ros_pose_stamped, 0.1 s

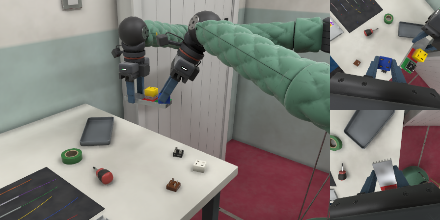R 857 -185 155, 0 0 -100, -64 -77 0, 44. L 796 -34 213, 49 -14 -86, -27 -96 0, 31. Camera 963 734 516, -20 -89 -41, -98 22 0
right_pose: {position: {x: 0.8574, y: -0.1855, z: 0.1551}, orientation: {x: -0.940, y: 0.341, z: -0.001, w: 0.000}}
right_gripper: {position: 0.0436}
left_pose: {position: {x: 0.7965, y: -0.0339, z: 0.2130}, orientation: {x: 0.956, y: -0.131, z: 0.260, w: 0.035}}
left_gripper: {position: 0.0315}

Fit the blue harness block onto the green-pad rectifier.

right_pose: {position: {x: 0.8573, y: -0.1854, z: 0.1559}, orientation: {x: -0.940, y: 0.341, z: 0.001, w: 0.000}}
right_gripper: {position: 0.0336}
left_pose: {position: {x: 0.7817, y: -0.0580, z: 0.2238}, orientation: {x: 0.944, y: -0.200, z: 0.256, w: 0.055}}
left_gripper: {position: 0.0215}
